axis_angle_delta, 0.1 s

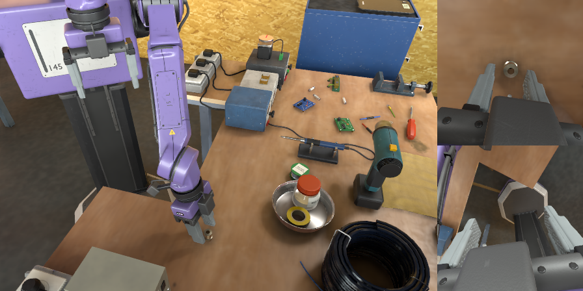R 419 67 354, 0 0 -100, 0 -100 0, 94. L 600 197 31, 17 17 -97, 68 -73 0, 43. Camera 1020 80 680, -70 26 -66, 35 94 0

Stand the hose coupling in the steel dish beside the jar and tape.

right position: 0.0 0.0 0.0
left position: 0.1 0.1 -0.4; rotation: -0.12 -0.97 -0.22 0.1
